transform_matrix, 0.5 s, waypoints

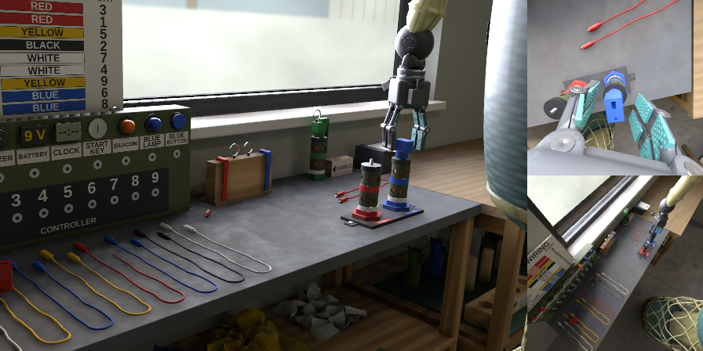R 510 -544 171, 0 0 -100, -67 -74 0, 61. Base. Camera 5 784 423, 54 -80 -24, -82 -57 5
matrix: 0.739 -0.673 0.003 0.510 -0.673 -0.739 0.003 -0.544 0.000 -0.005 -1.000 0.171; gripper: 0.061
base: 0.000 0.000 0.000

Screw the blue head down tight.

matrix: 0.910 0.414 0.004 0.511 0.414 -0.910 0.007 -0.543 0.007 -0.005 -1.000 0.171
base: 0.001 0.000 0.000
